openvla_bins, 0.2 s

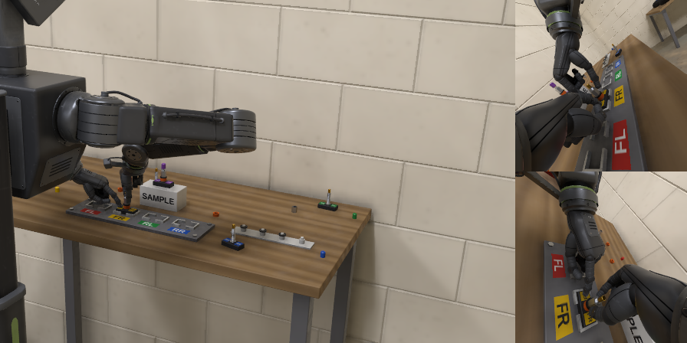R -353 71 1798, -5 95 31, -35 -31 88, 8, tips 12 25 105, 13 54 105, 5 38 59, -8 34 52, -18 34 47. L -429 99 1824, 17 93 32, -98 18 -1, 0, tips 27 -65 79, 24 -93 102, 5 -34 54, -9 -32 49, -19 -31 46. Base. Camera 1567, 5 -95 -31

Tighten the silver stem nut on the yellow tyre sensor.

128 128 128 128 128 128 15 122 131 128 134 125 128 128 128 128 128 128 128 128 128 128 128 128 128 128 128 128 0 128 128 128 128 128 128 128 128 128 128 128 128 128 128 128 128 128 128
